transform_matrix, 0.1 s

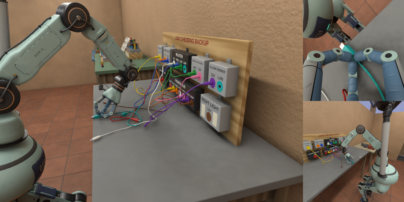R 281 174 9, -64 -17 -75, 72 20 -66, 6, tips 0 -12 134, 9 4 134, -11 4 133. Base. Camera 315 -786 424, 22 91 -35, 97 -25 -4
matrix: -0.269 0.720 -0.640 0.281 0.963 0.205 -0.174 0.174 0.006 -0.664 -0.748 0.009; gripper: 0.006; thumb: 0.000 -0.012 0.134; index: 0.009 0.004 0.134; middle: -0.011 0.004 0.133
base: 0.000 0.000 0.000

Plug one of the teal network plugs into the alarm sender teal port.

matrix: -0.269 0.717 -0.643 0.280 0.963 0.205 -0.174 0.174 0.007 -0.666 -0.746 0.007; gripper: 0.000; thumb: 0.000 -0.009 0.131; index: 0.004 0.003 0.130; middle: -0.006 0.003 0.130
